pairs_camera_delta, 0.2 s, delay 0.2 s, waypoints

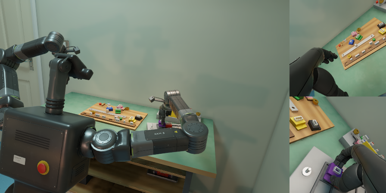R 102 147 1152, -9 94 34, -5 -34 94, 24, tips 15 28 124, 23 67 125, 6 67 125, -10 43 56, -22 42 51. L -375 -88 1020, -9 94 34, -29 30 -91, 96, tips 15 12 123, 21 -106 124, 4 -106 125, -13 -107 122, -28 -104 102. Base. Camera 598, 9 -94 -34

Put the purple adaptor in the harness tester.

R: position x=-2 y=+1 z=+1 rotation rx=+0.2 ry=+0.3 rz=+0.2 grip=-15 thumb thumb_x=+3 thumb_y=+30 thumb_z=-12 index index_x=-2 index_y=-15 index_z=-5 middle middle_x=-1 middle_y=-14 middle_z=-5 ring ring_x=+0 ring_y=-1 ring_z=+0 little little_x=+1 little_y=+0 little_z=+0 | L: position x=+0 y=+0 z=+0 rotation rx=+0.0 ry=+0.0 rz=-0.1 | base forward=+0 left=+0 turn_left=+0.0
